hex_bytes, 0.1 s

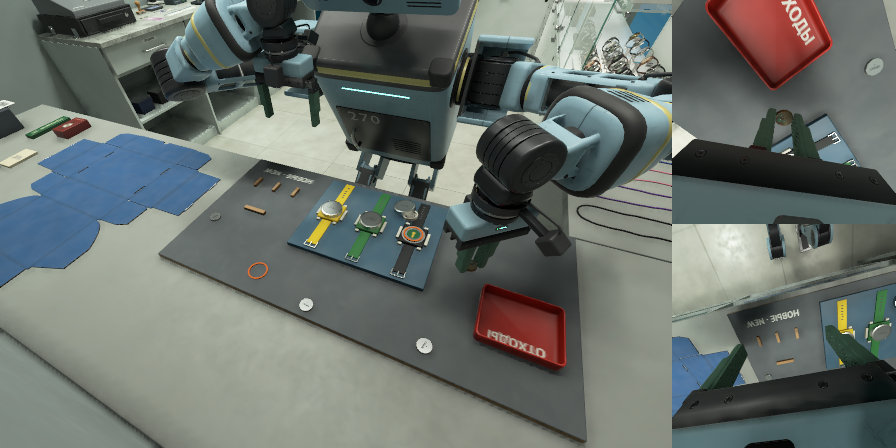R -115 313 647, 0 100 0, 89 0 -45, 110. L 201 420 313, 0 100 1, -97 0 -25, 23. Base. Camera 493, -4 71 70, 100 5 0

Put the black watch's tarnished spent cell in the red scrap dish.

8008008008008008000008F178C8027FC7F28D7D30800800800
